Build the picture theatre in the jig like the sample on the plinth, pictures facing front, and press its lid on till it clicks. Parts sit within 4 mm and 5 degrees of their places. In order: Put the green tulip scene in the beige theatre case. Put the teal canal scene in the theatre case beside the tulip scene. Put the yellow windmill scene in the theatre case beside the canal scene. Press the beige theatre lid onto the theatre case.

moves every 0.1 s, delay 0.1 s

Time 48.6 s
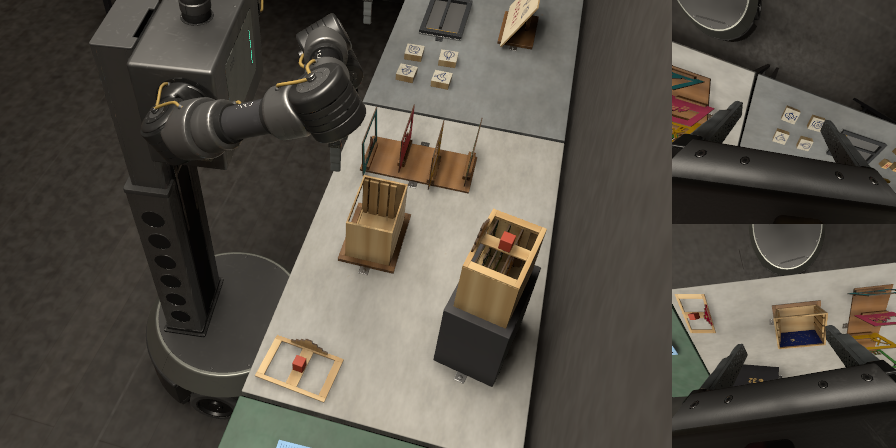C549 R503774538500600500517500599110e497690478 L526792698500600500517500599110e474701724

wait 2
L499500500499501500500
L499501500498502500500
L498502501497503501500
L498502501495504501500
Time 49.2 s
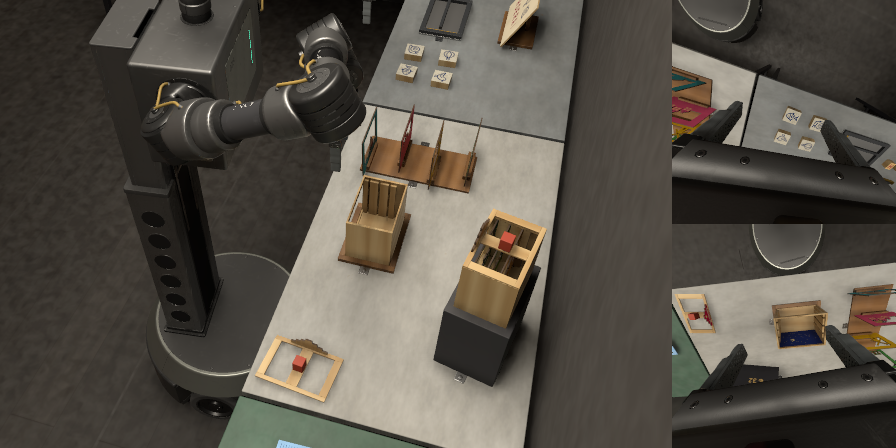C549 R503774538500600500517500599110e497690478 L525792698500600498519502598110e474701724

L497503500493505500500
L497504499492507500500
L497505499490509499500
L497505497489510499500
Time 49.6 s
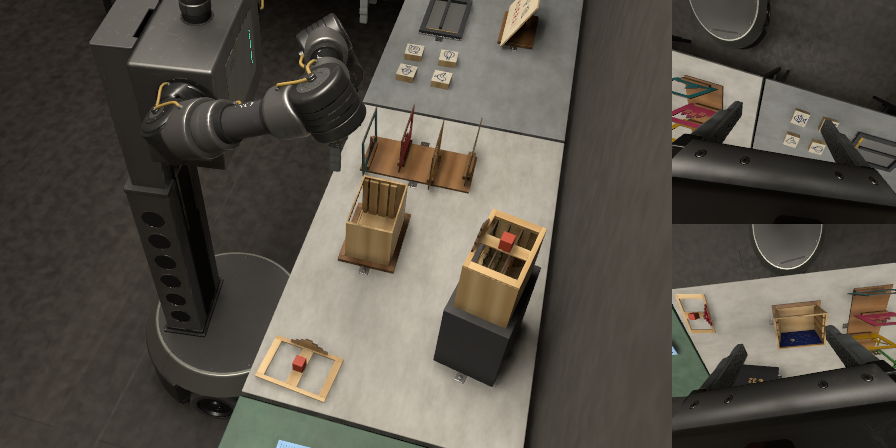C549 R503774538500600500517500599110e497690478 L524793698499599488527512596110e471706727

L498506495487512498500
L499507493485514497500
L500508490483516495500
L502508486482517493500e493528508
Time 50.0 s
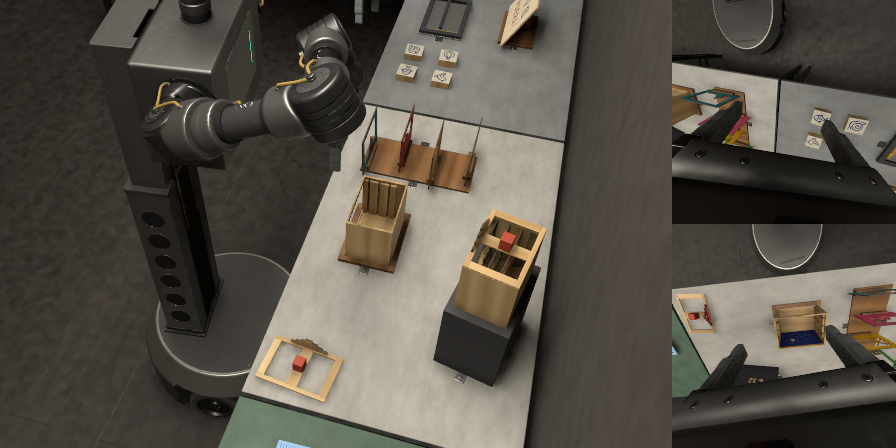C549 R503774538500600500517500599110e497690478 L524796696498595469544529585110e466714731

L504507483481519491500e497534507
L506506480479520489500e499535506
L509505477478521486500e503537503
L512504472477523483500e509539501
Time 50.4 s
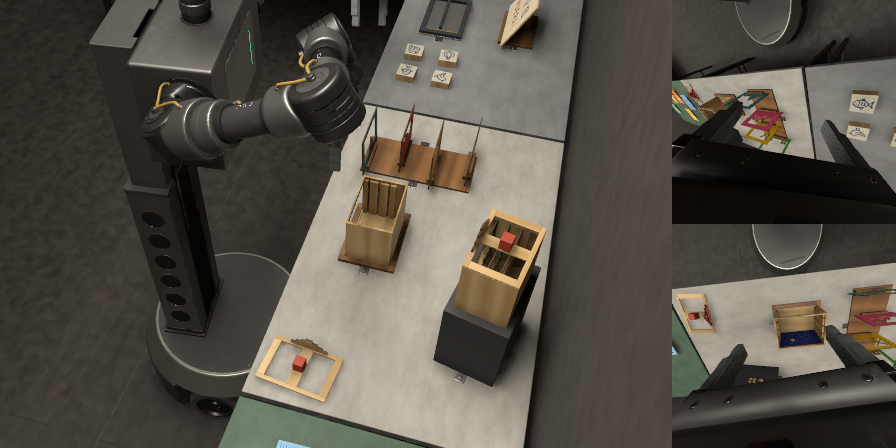C549 R503774538500600500517500599110e497690478 L525799689499583444569542559110e465727734

L515501468477524480500
L517498466476524477500e518536495
L520495464476524474500e522532491
L523493461477523471500e527532488
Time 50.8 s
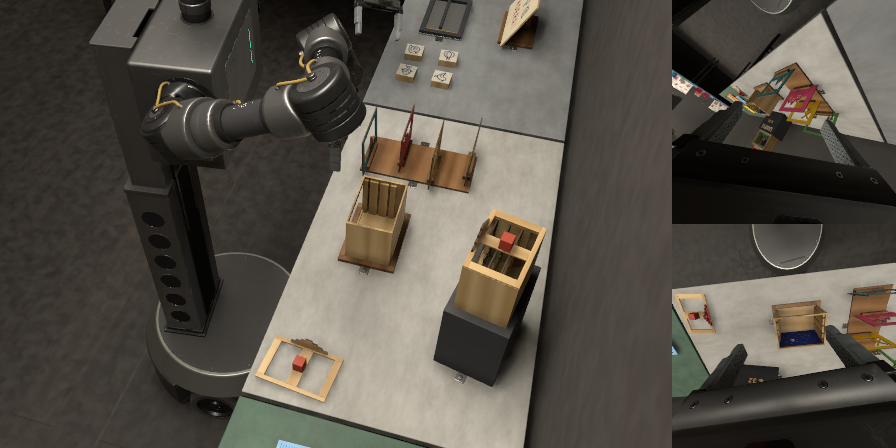C549 R503774538500600500517500599110e497690478 L532799676496560420594530518110e470743733

L526493458477522469500e533530484
L529493455479522467500e541526479
L532494453482521465500e545520474
L533497448485520464500e550517469
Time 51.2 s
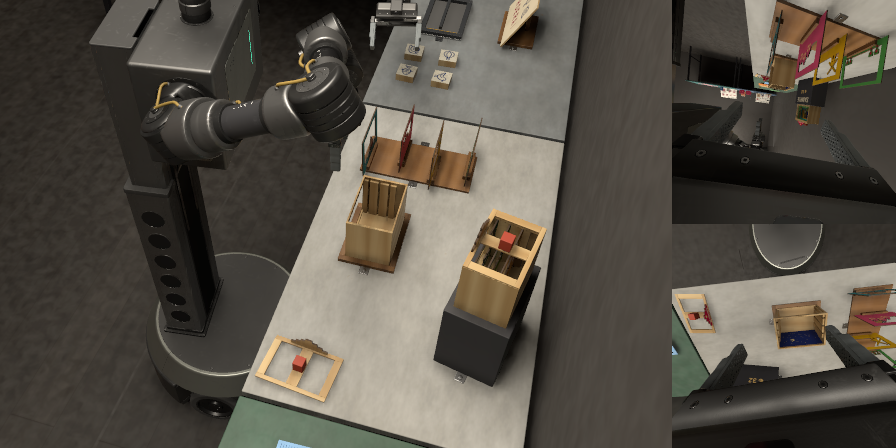C549 R503774538500600500517500599110e497690478 L543796658489535407598486483110e484755727

L534499444488520463500e553509463
L535499441492520461500
L534498441495520460500
L532496440497522459500
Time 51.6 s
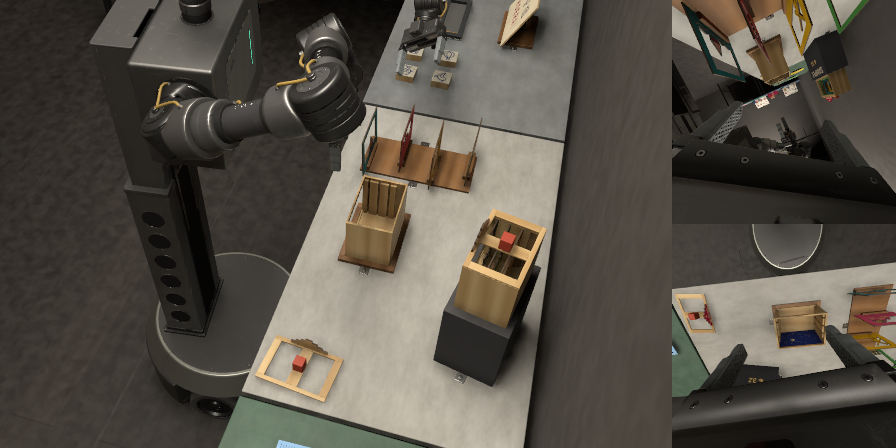C549 R503774538500600500517500599110e497690478 L557796635478529407569437464110e505759712

L530494443500523459500
L527494448502523460500
L523496454504524460500e535468447
L520499460505526461500e529466445
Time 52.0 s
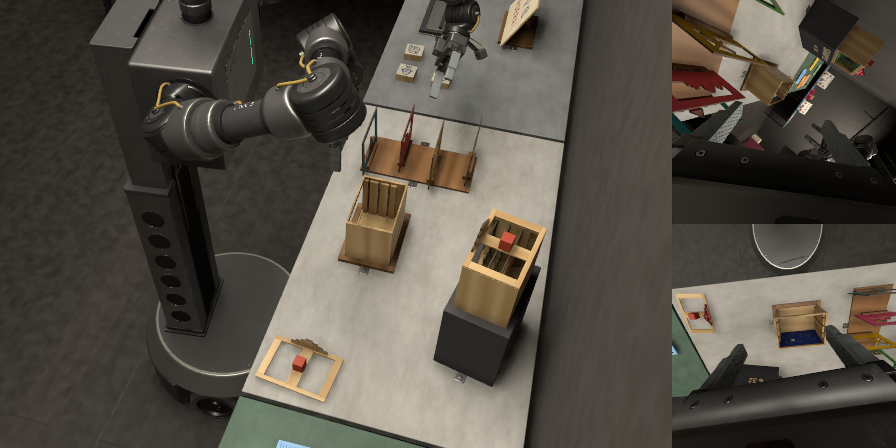C549 R503774538500600500517500599110e497690478 L569794613469544416509413451110e525748690

L517503468507527463500e523468447
L514507477509528466500
L512510484510528469500
L513510490511529471500e509473455
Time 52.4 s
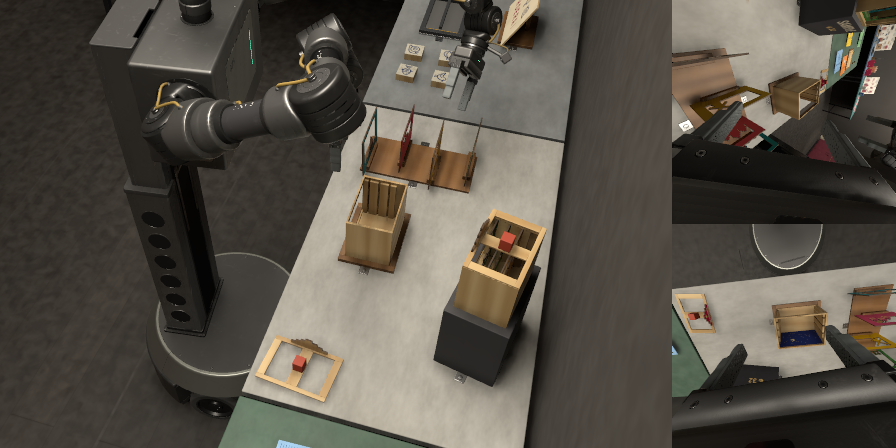C549 R503774538500600500517500599110e497690478 L575795600468568434448429452110e535735668

L513509495512529473500e505476456
L514505499512529476500e503478459
L515502503513528478500e500479462
L516499505513527481500e499481464
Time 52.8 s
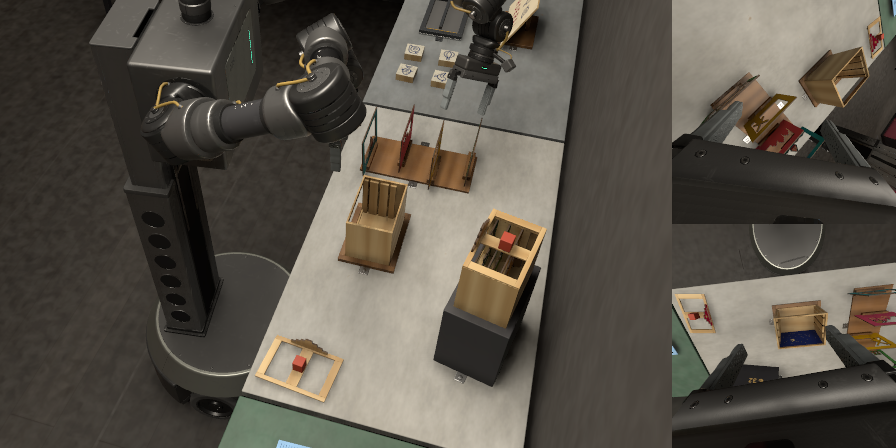C549 R503774538500600500517500599110e497690478 L581799599475588459411462473110e538725651

L515495506512525483500e497483468
L516492507511523485500
L516490507511520487500
L515489506511518489500
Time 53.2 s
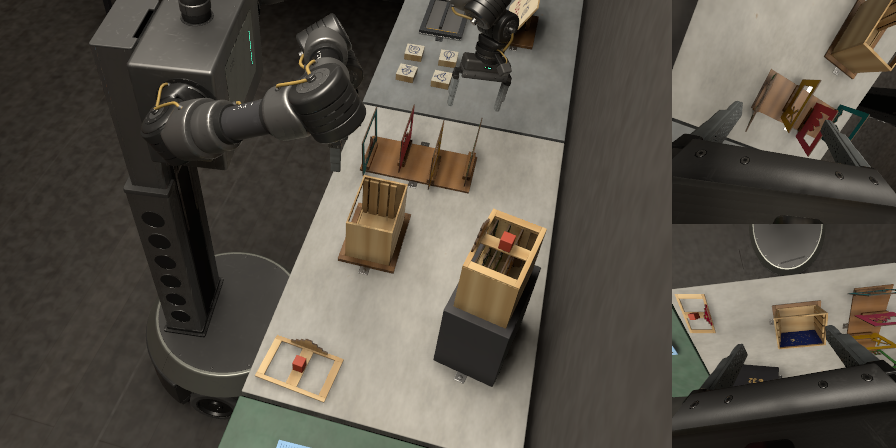C549 R503774538500600500517500599110e497690478 L588796601487597482401487502110e537717638

L512489504509516491500
L511489504508513492500e497494484
L509490504506510494500
L507492503505508496500
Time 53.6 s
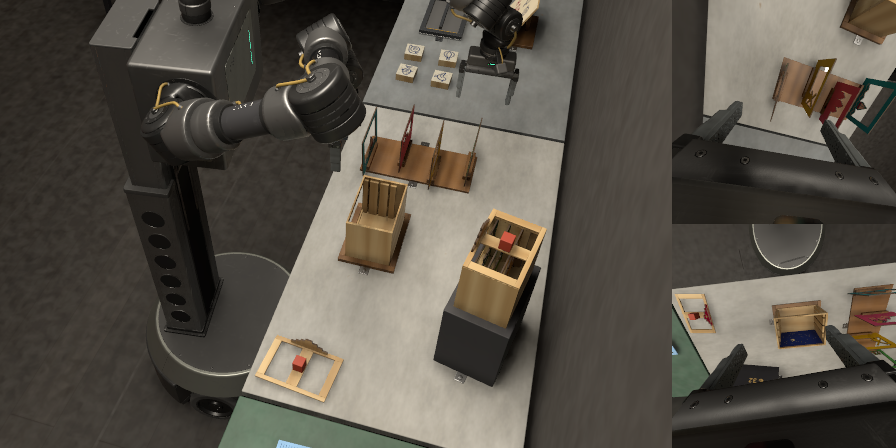C549 R503774538500600500517500599110e497690478 L593792603497600496403498523110e535713629

L504495502504505498500
L502498500502502499500
L500499500
hold
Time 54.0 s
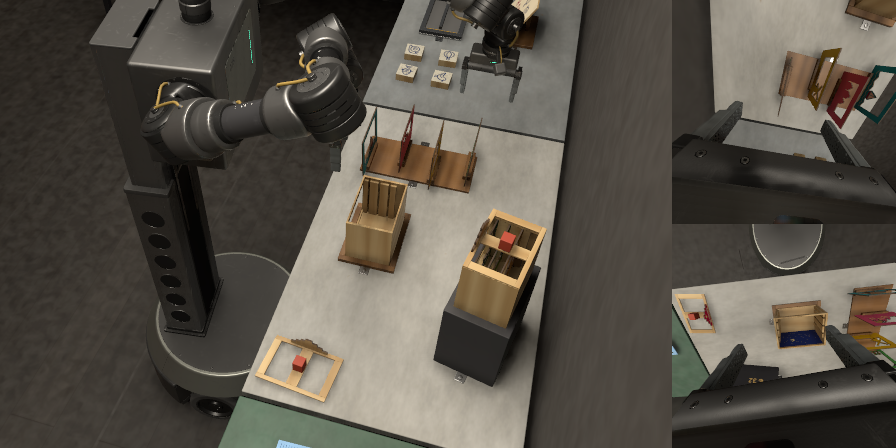C549 R503774538500600500517500599110e497690478 L594790604500600500404500529110e534712626

hold
hold
R498504493500504500460e495497495 L500509500500500500460
R496509485500509500460e491496488 L500521500500500499460
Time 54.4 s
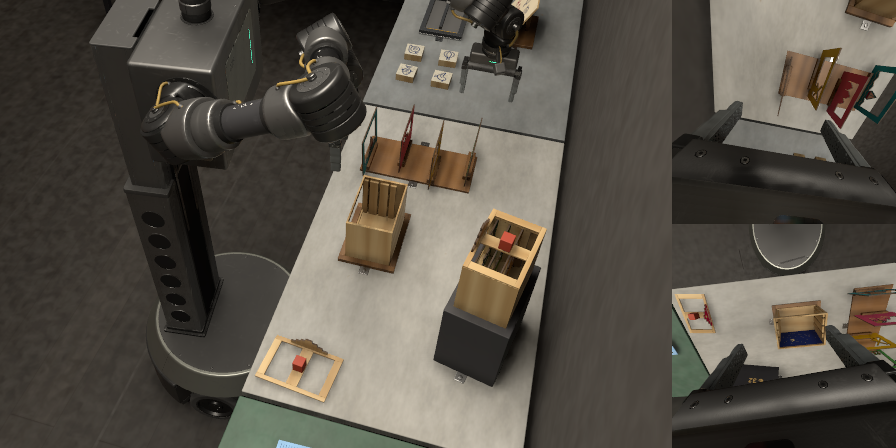C549 R503774538500600500517500599110e497690478 L594790604500600500404500529110e534712626

R493516473500518500460e490503477 L500534500500500499460
R491522464500527500460e490513468 L500542499500500500460
R490525459500536500464e489519463 L500545499500500500460
R490526457500541500500e483512465 L500541499500500500460
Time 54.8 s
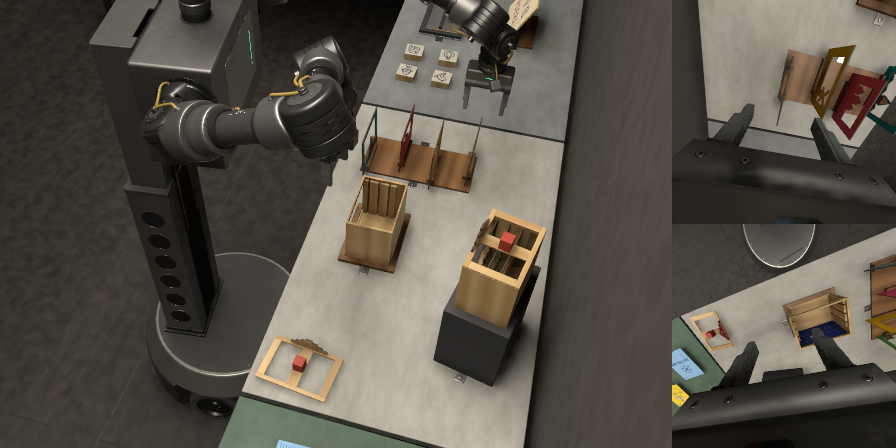C549 R500781526500600500545500589068e493692470 L594805604500600500404500528073e536719628

R490525459500544500500e482511467 L500530500500500500468
R489523462500545500500e482513468 L499520501
R490521465500545500500e483517469 L499509501
R491521466500545500500e480509475
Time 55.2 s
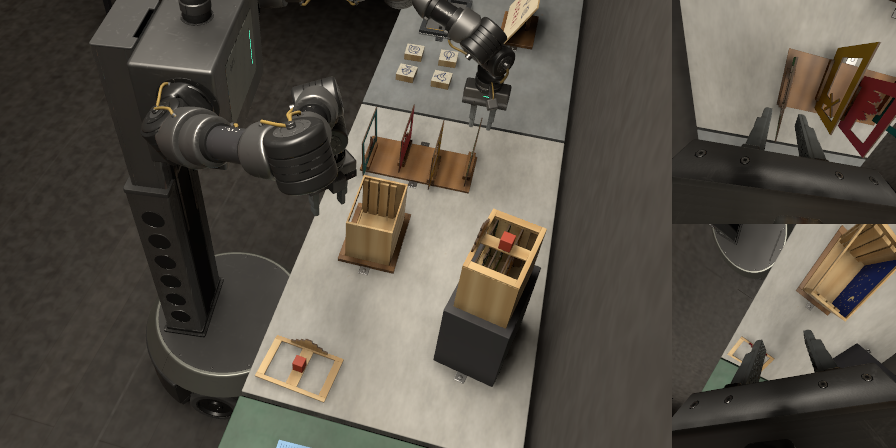C549 R496791510500600500589500546054e486698456 L594816604500600500404500528034e538727628

R491521467500545500500e479499482
R492519468499545500500e480503480
R492518468499545500500e480514476
R492519468500544500500e478521475
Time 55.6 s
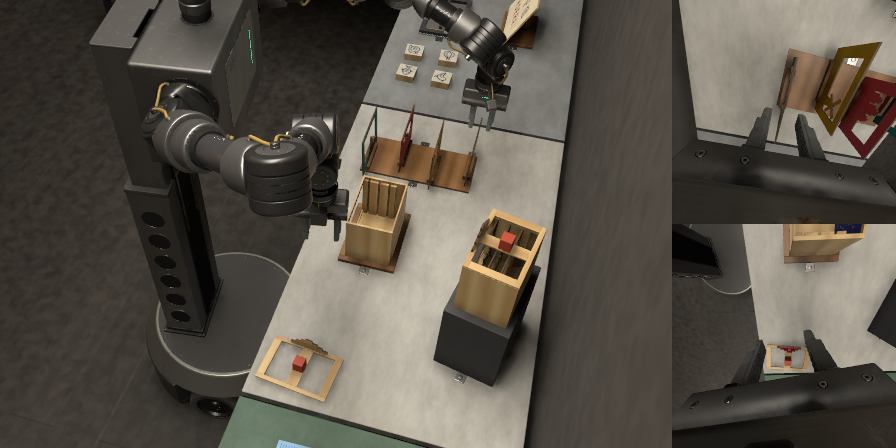C549 R493800496500600500599500483054e478700446 L594816604500600500404500529034e538728628

R492520467500545500500e475528471
R492520468500544500500e474531472
R491520467500544500500
R491521466499544500500
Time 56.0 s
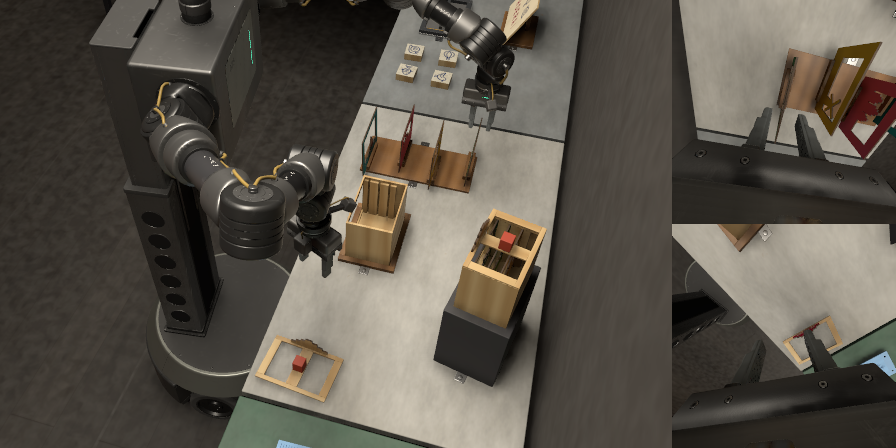C549 R489808483500600501569501428054e468711434 L594816604500600500404500529034e538728628

R491522465499545500500
R491523463499544500500
R490525460500544500500
R489527457500542500500e458531484
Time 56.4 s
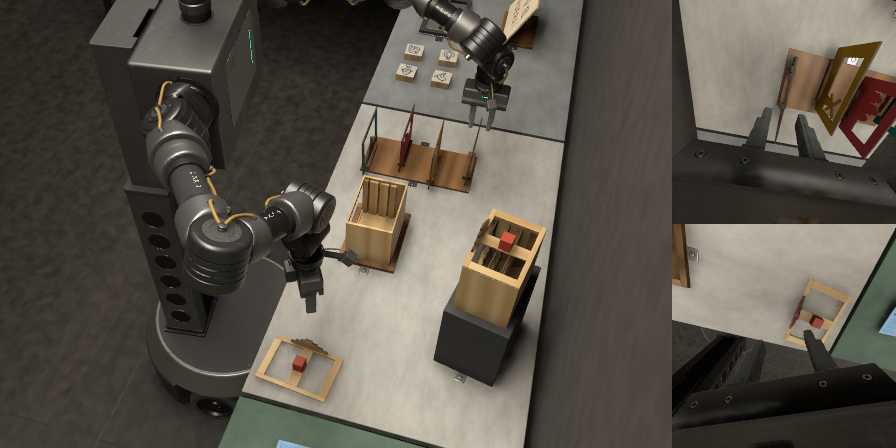C549 R486818468500600500512500401054e454722425 L594816604500600500404500528034e538728628

R489529457499538500500e461530487
R490530462499530500500e468526491
R493527475499518500500e481519495
R497522488
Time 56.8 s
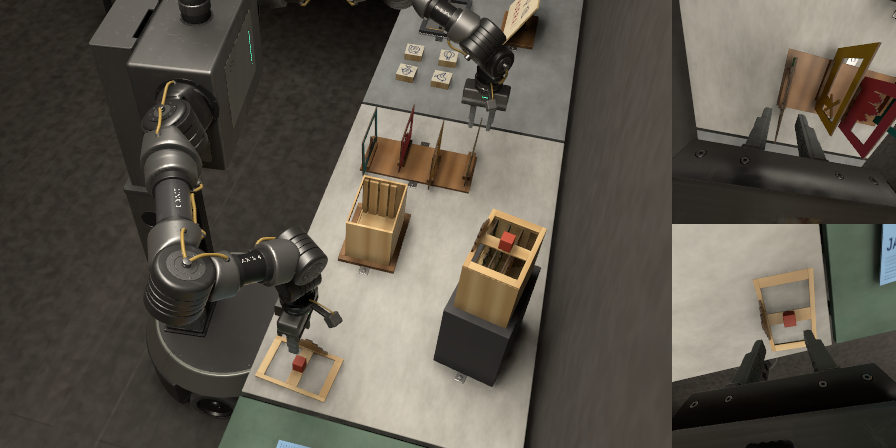C549 R481830451499600500463500407054e438734420 L594816604500600500404500528034e538728628

R500512497
R500504500
hold
hold
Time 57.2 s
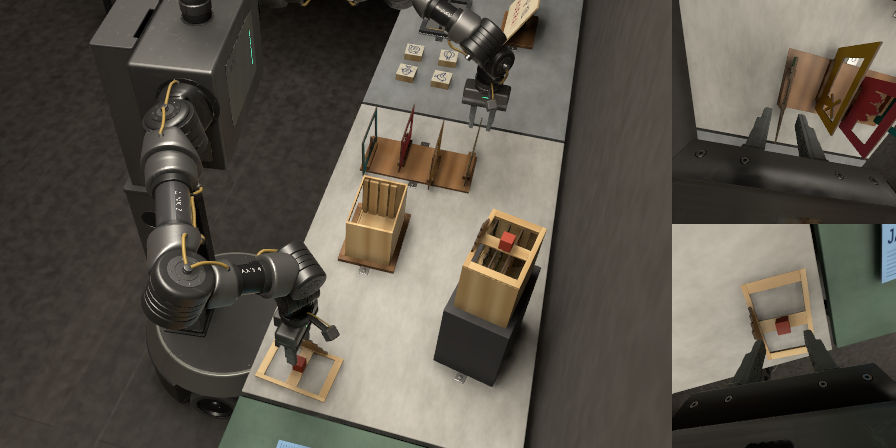C549 R481834450499600500461500408054e437737420 L594816604500600500404500528034e538728628

hold
L497506499500500500494
L495513499
L494518500
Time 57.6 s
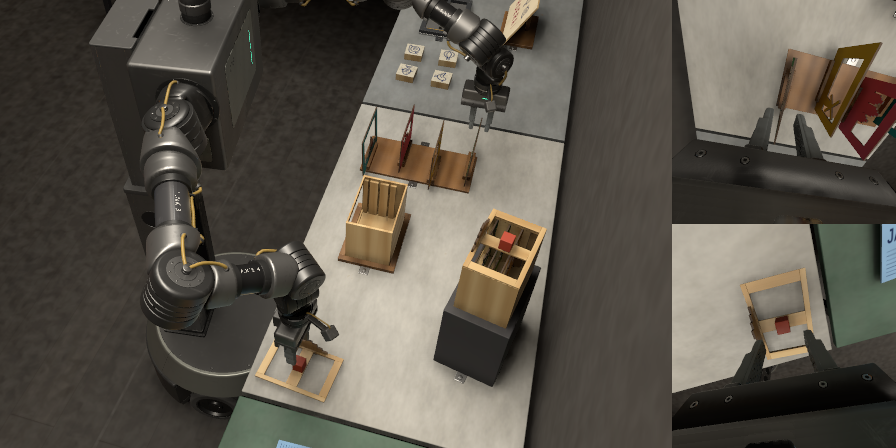C549 R481834450499600500462500408054e437737420 L593818604500600500404500528028e538728628

L496517500
L497515500
L499513500
L500508500
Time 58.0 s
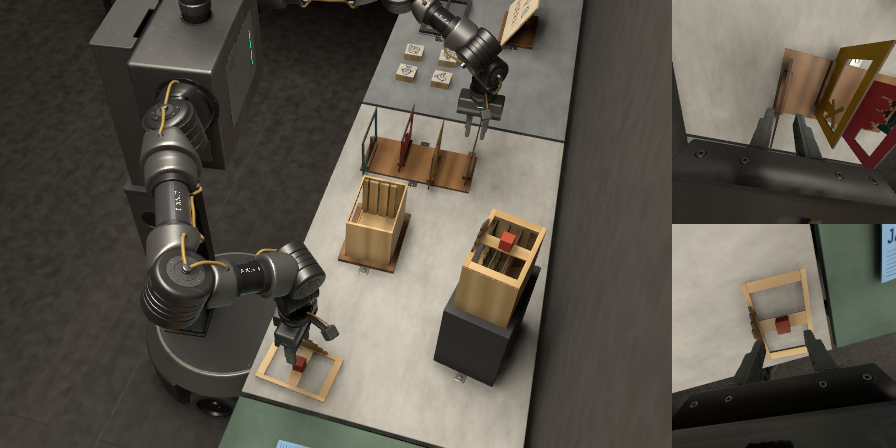C549 R481834450499600500462500408054e437737420 L592825604500600500404500528028e538732630

hold
hold
L499500500500500500472
hold
hold
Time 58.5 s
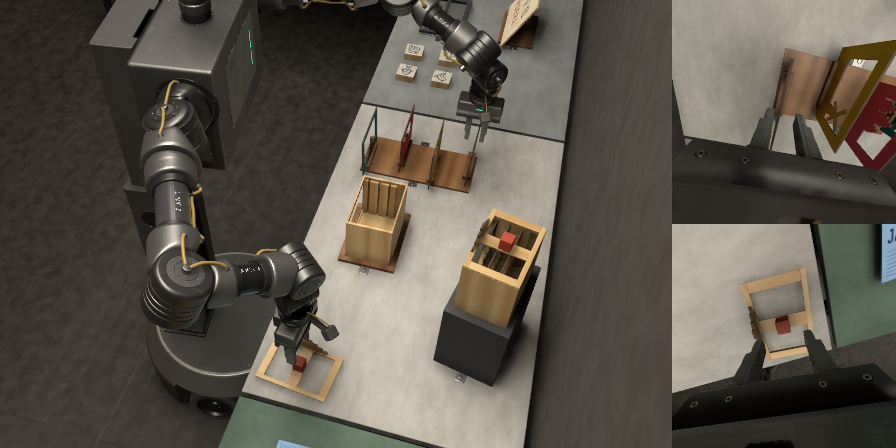C549 R481834450499600500462500408054e437737420 L592826604500600500404500529028e538733629

hold
hold
hold
hold
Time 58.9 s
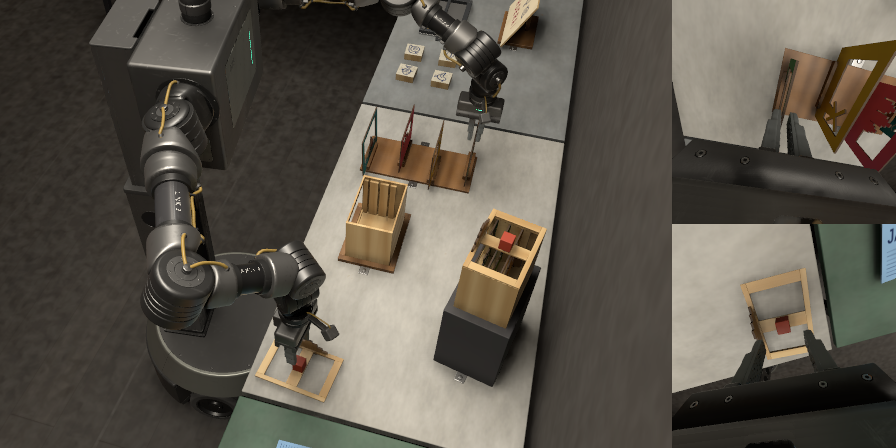C549 R481834450499600500462500408054e437737420 L592826604500600500404500528004e538733629

hold
hold
hold
L500492500
L500483500
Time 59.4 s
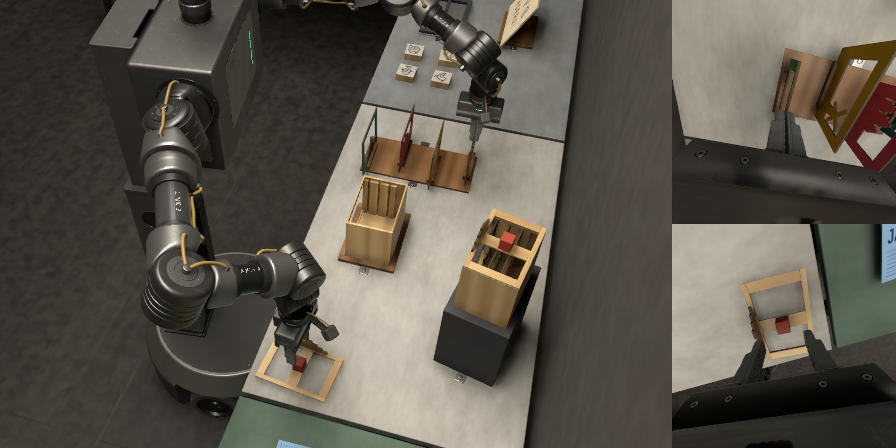C549 R481834450499600500462500408054e437737420 L592826604500600500404500529002e538733629

L500471501
L499463500
L499454500
R500500500 L496449498
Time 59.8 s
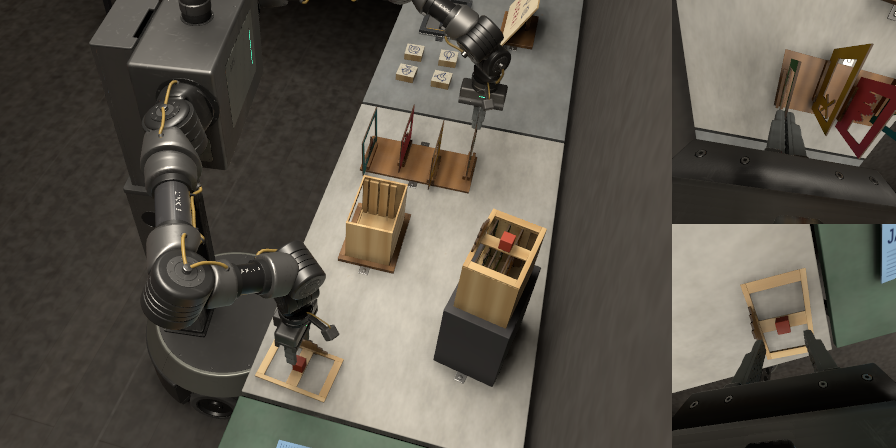C549 R481834450499600500462500408054e437737420 L592813603500600500404500529002e538726631

L491449494
L483456488500500500500e493470507
L475466481499500500500
L468476476
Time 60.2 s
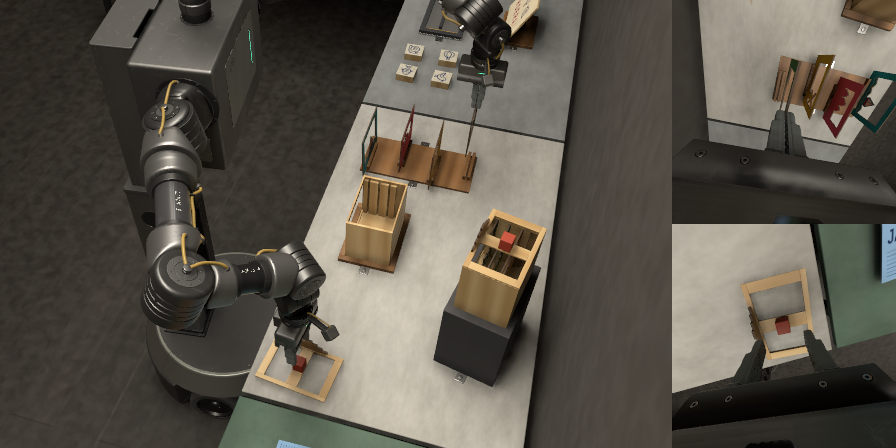C549 R481834450499600500462500408054e437737420 L587794600501600500404501528002e535712633

L461486471
L456492467
L454497465499500501500e496490497
L454499464e495489491
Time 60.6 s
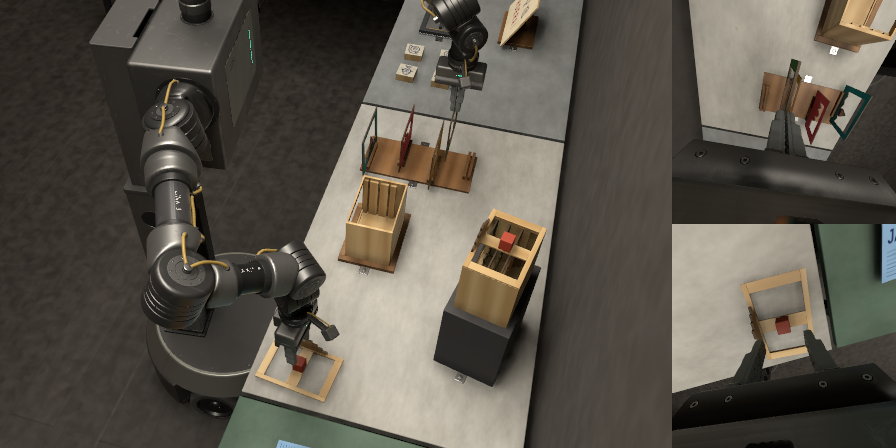C549 R481834450499600500462500408054e437736420 L571789588501600499404501528002e533705636

L453500464e495491489
L453500465499500501500e496494486
L453500465e497498483
L453500465499501501500e497500480
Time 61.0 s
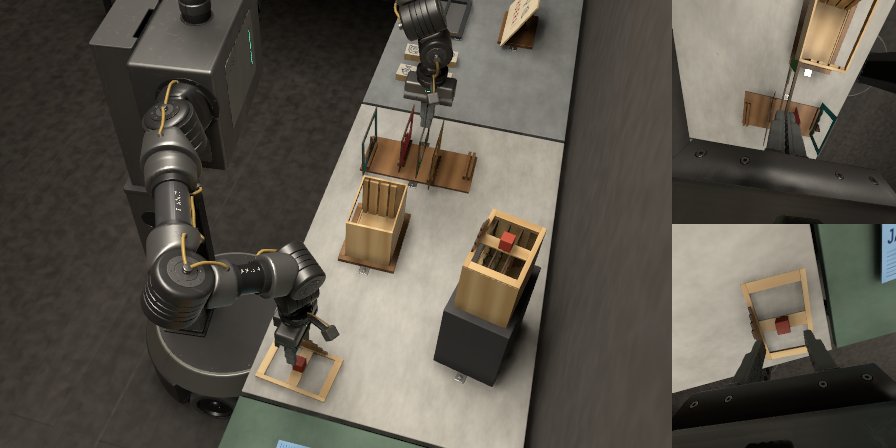C549 R481834450499600500462500408054e437737420 L552789573500600498404501528002e531701631

L454501465499501501500e496501477
L454501465499500501500e494500474
L455502466
L458504468499500500500
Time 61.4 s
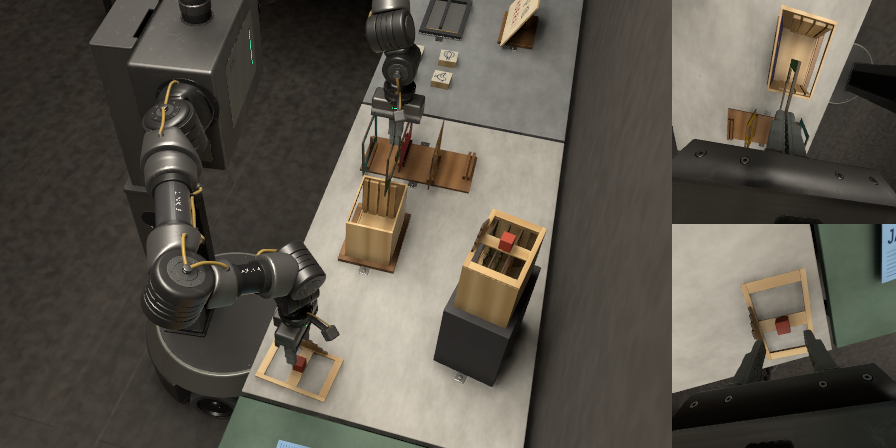C549 R481834450499600500462500408054e437737420 L533789559499600497404500529002e529701621

L464506473
L472506479
L481505486499500501500
L488504492
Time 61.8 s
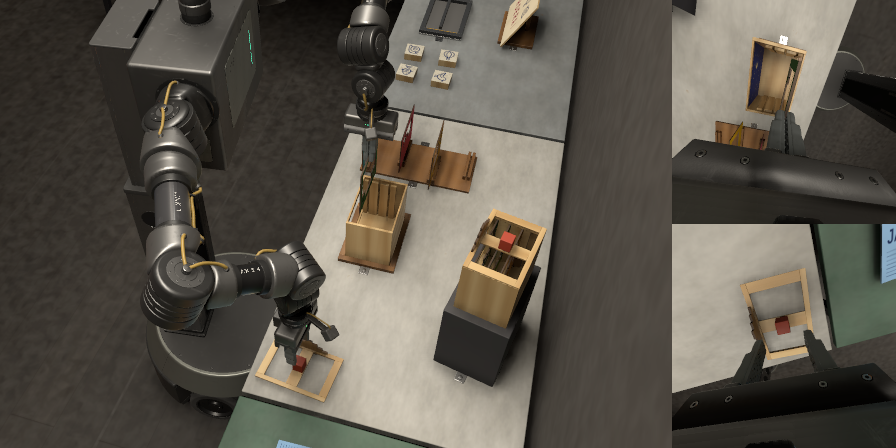C549 R481834450499600500462500408054e437737420 L519791548500600497404501529002e526703610

L494504496
L498504499
hold
hold
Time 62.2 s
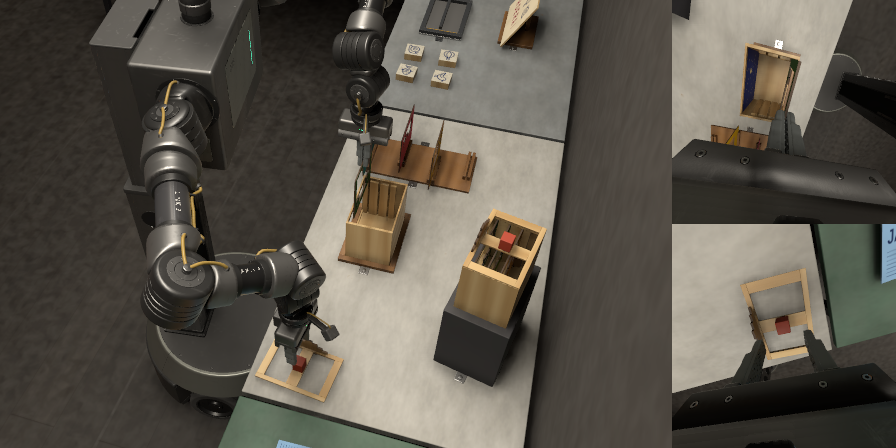C549 R481834450499600500462500408054e437737420 L517793547499600496404500529002e526704608

hold
L500500500
L500500498
L500501498
L500502499
L500504501
